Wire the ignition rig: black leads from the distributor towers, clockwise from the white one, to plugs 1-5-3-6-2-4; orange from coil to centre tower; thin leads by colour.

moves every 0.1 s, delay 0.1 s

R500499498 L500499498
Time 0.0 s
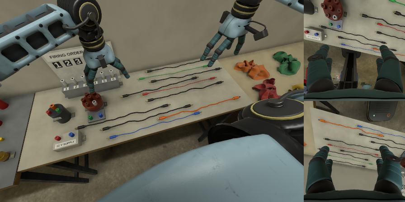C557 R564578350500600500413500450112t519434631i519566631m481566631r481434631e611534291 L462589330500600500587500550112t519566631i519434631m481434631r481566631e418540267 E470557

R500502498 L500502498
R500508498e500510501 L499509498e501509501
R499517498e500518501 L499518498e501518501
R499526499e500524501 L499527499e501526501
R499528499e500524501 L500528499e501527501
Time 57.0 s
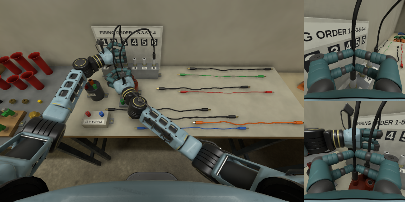C557 R459607360450499587587500550000t519492609i519508609m481509609r481492609e546611266 L469600393577500564564501423000t519507609i519491609m481494608r481507608e420597283 E500557

hold
R501509503 L499508502
R500505502 L500504501
R500501501 L500501500
R500498499500500500500e500502494 L501498500500500499500
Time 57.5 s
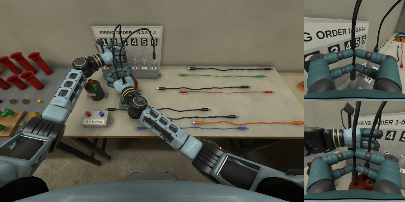C557 R460606359450500587587500550000t519492609i519508609m481509609r481492609e547611266 L469600392577500564564501423000t519507609i519491609m481494608r481507608e419597282 E500557

R501497498 L501497499
R501496498 L501496498
hold
hold
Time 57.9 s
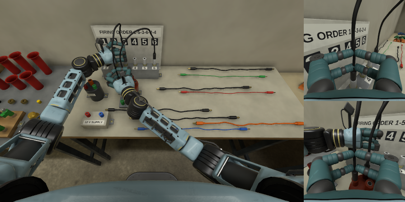C557 R460605358450501587587500550000t519492608i519508609m481509609r481492609e548611263 L470599391577500564564500423000t519507609i519491609m481494608r481507608e419597280 E500557

hold
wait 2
R500498498
hold
R500498497
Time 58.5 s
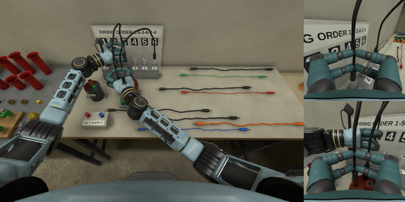C557 R460605357450500587587500550000t519492608i519508609m481509609r481492609e548612262 L470599390577500564564500423000t519507609i519491609m481494608r481507608e419597278 E500557

hold
hold
hold
Rt500508494i500488490m500487490r500513489 Lt500492494i500513490m500510491r500489491
Rt500500498i500496495m500496495r500504495 Lt500500497i500504495m500502496r500498496
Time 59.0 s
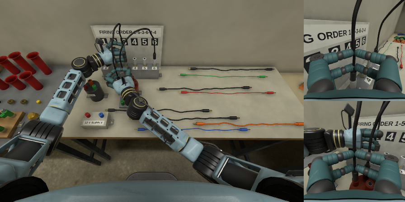C557 R460605357450500587587500550000t519492608i519508609m481509609r481492610e548612261 L470599390577500564564500423000t519507609i519491609m481494608r481507608e419598278 E500557

Rt500492500i500506499m500506499r500494499 Lt500508500i500494499m500491500r500508500
Rt500489501i500510500m500509500r500490500 Lt500511500i500491500m500488501r500511501
Rt500489502i500511501m500510501r500489500 Lt500510501i500490501m500488501r500512501
Rt500495501i500507501r500493500 Lm500491501r500507501
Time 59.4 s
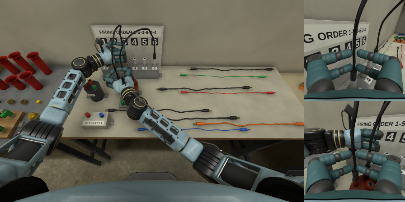C557 R460605356450500587587500550010t519486608i519512608m481513609r481488609e548612261 L470599390577500564564500423011t519514609i519487608m481487608r481513608e419598278 E500557

Ri500503500m500503500r500497500 Lt500501500i500497500m500497500r500503500
hold
R503500497m500499500 L498500498i500501500m500501500r500499500
R505500492m500499500 L495499493m500501500
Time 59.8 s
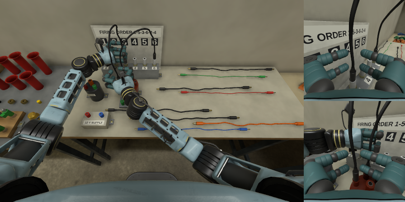C557 R460605357450500587587500550022t519481609i519519609m481519609r481481609e548612262 L470599390577500564564500423022t519519609i519481609m481480609r481519609e419597279 E500557

R510499484498500499500e508507487 L486499486499501501500
R515498474495501497500 L476499479498504503500
R518498470489501494500 L470499475496507505500
R517497471485500491500 L470499475495509507500
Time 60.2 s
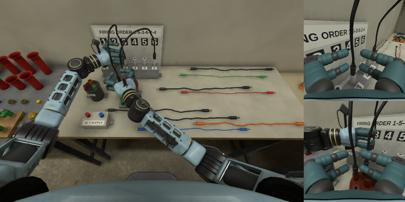C557 R463605352451503587587500549022t519481609i519519609m481519609r481481609e550613258 L465599387578501563563500422021t519519609i519482609m481481609r481518609e414598276 E500557

R517497475481499489500 L474501476494511509500
R519498478480498488500 L478504476493511511500
R525499480479496488500e521493517 L483506474492511514500
R531499480480494488500e525492517 L487508470491510516500
